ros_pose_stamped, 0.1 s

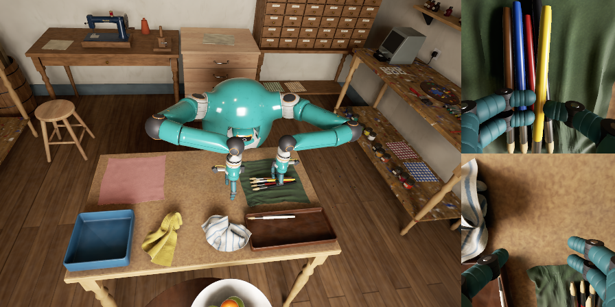R 477 -105 98, 6 0 -100, -100 1 -6, 68, tips 0 -43 145, 12 42 147, -12 42 147. L 391 127 37, 0 -1 -100, 100 -2 0, 7, tips 0 14 130, 12 -10 131, -12 -11 131. Base. Camera 1189 -264 1000, -71 14 -69, 13 99 7
right_pose: {position: {x: 0.4773, y: -0.1048, z: 0.0984}, orientation: {x: -0.705, y: 0.709, z: -0.022, w: 0.022}}
right_gripper: {position: 0.0676}
right_thumb: {thumb_x: 0.0000, thumb_y: -0.0430, thumb_z: 0.1454}
right_index: {index_x: 0.0115, index_y: 0.0417, index_z: 0.1468}
right_middle: {middle_x: -0.0115, middle_y: 0.0417, middle_z: 0.1466}
left_pose: {position: {x: 0.3909, y: 0.1269, z: 0.0369}, orientation: {x: 0.714, y: 0.700, z: -0.005, w: 0.004}}
left_gripper: {position: 0.0072}
left_thumb: {thumb_x: 0.0000, thumb_y: 0.0137, thumb_z: 0.1297}
left_index: {index_x: 0.0115, index_y: -0.0105, index_z: 0.1305}
left_middle: {middle_x: -0.0115, middle_y: -0.0107, middle_z: 0.1307}
base: {forward: 0.0000, left: 0.0000, turn_left: 0.000}

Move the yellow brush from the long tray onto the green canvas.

right_gripper: {position: 0.0684}
right_thumb: {thumb_x: 0.0000, thumb_y: -0.0435, thumb_z: 0.1454}
right_index: {index_x: 0.0115, index_y: 0.0421, index_z: 0.1468}
right_middle: {middle_x: -0.0115, middle_y: 0.0420, middle_z: 0.1466}
left_pose: {position: {x: 0.3865, y: 0.1275, z: 0.0347}, orientation: {x: 0.712, y: 0.702, z: -0.005, w: 0.004}}
left_gripper: {position: 0.0000}
left_thumb: {thumb_x: 0.0000, thumb_y: 0.0108, thumb_z: 0.1281}
left_index: {index_x: 0.0115, index_y: -0.0074, index_z: 0.1290}
left_middle: {middle_x: -0.0115, middle_y: -0.0085, middle_z: 0.1296}
